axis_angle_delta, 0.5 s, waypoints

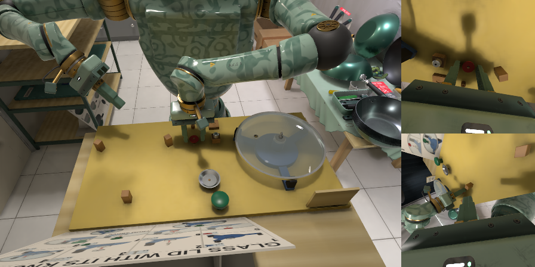R 405 -181 157, 21 68 -71, -21 -68 -71, 0. L 412 14 42, 1 1 -100, 14 -99 0, 38. Base. Camera 885 71 573, -67 -5 -74, -6 100 -2

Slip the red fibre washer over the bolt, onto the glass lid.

right position: 0.0 0.0 0.0; gripper: 0.0
left position: 0.0 0.0 1.2; gripper: 0.0
base: 0.0 0.0 0.0
